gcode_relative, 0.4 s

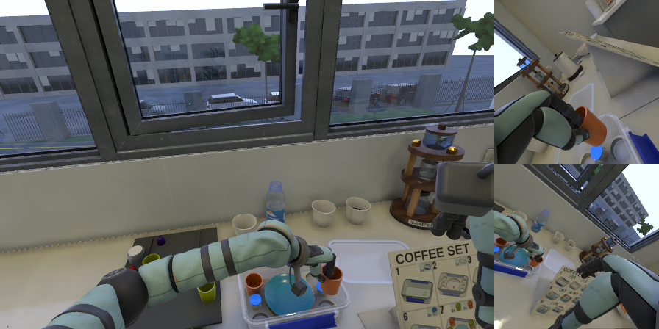R 363 -79 1212, 0 -1 -100, 100 0 0, 81, tips 13 -10 103, 18 89 104, 3 90 105. L 574 33 900, 13 -18 -97, -71 67 -22, 0, tips 13 -32 104, 18 -44 105, 3 -44 105. Base. Camera 153 35 1394, 83 36 -43, 38 -92 -5

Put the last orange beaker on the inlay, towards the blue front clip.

T2 G91 G1 X-1.1 Y-1.1 Z-5.6 A-0.3 B-2.5 C0.0 S0.1
